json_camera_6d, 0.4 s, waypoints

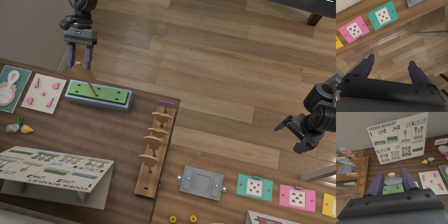R -300 -160 983, -16 93 33, -98 -19 7, 47. L 423 91 1009, -11 35 93, -67 -72 19, 94. Base. Camera 1194, 1 -36 -93
{"right": {"position": [-0.300, -0.160, 0.983], "rotation": [-0.125, 0.312, -0.942, -0.980, -0.187, 0.068], "gripper": 0.047}, "left": {"position": [0.423, 0.091, 1.009], "rotation": [-0.734, 0.601, -0.317, -0.670, -0.717, 0.191], "gripper": 0.094}, "base": [0.000, 0.000, 0.000]}

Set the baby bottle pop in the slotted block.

{"right": {"position": [-0.298, -0.161, 0.998], "rotation": [-0.125, 0.312, -0.942, -0.980, -0.187, 0.068], "gripper": 0.039}, "left": {"position": [0.424, 0.091, 1.009], "rotation": [-0.734, 0.601, -0.317, -0.670, -0.717, 0.191], "gripper": 0.094}, "base": [0.000, 0.000, 0.000]}
